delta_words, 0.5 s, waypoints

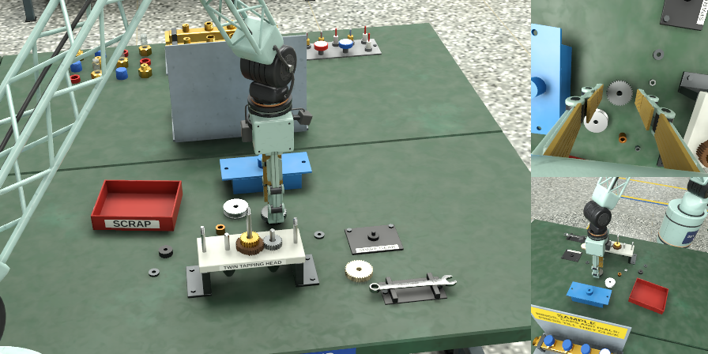R -15 1087 1486, 0 100 0, 12 0 -99, 69. Base. Camera 1137, -2 57 82, 100 3 0

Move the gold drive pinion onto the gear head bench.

R left 23 up 133 near 92 tipaway 0 close 18 B500500500
